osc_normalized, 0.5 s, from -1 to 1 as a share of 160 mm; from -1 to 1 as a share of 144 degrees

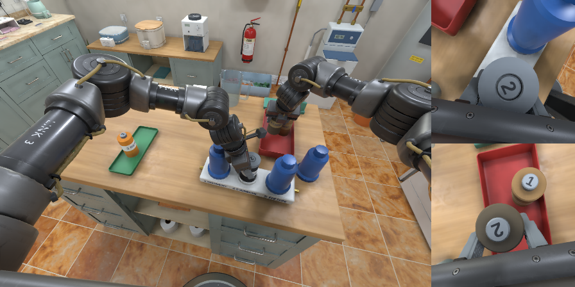R 726 -195 115, 42 -5 -90, -13 -99 -1, 53. L 498 -77 92, 6 -42 -91, -99 -13 0, 54. Base. Head 5 49. Camera 128 7 635, 65 6 -75, 9 -100 0

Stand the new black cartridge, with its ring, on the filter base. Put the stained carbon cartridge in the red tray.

[-0.004, 0.000, -0.270, -0.004, 0.003, 0.000, 0.21, 0.000, 0.000, 0.000, 0.000, 0.000, 0.000, -0.34, 0.000, 0.000, 0.000, 0.000, 0.000]
